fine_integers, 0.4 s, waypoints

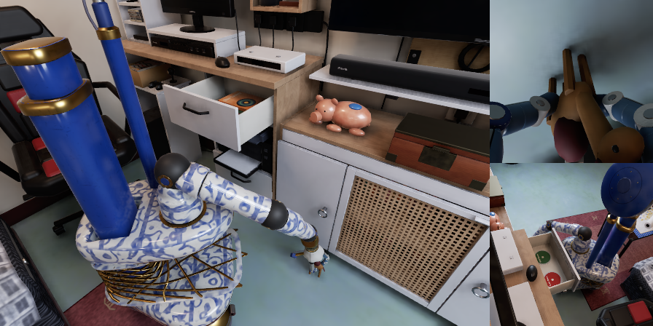R 595 38 66, 26 -1 -97, 52 84 13, 27, tips 0 -19 146, 17 13 144, -19 15 145. Camera 258 -631 1200, 4 80 -60, 100 -8 -5
59476,3780,6557,8091,27689,916,2700,0,-1943,14625,1668,1262,14448,-1905,1484,14537

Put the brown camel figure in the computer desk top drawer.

59148,3686,8358,8096,27696,915,1188,0,-782,14140,1125,536,14146,-905,184,13937
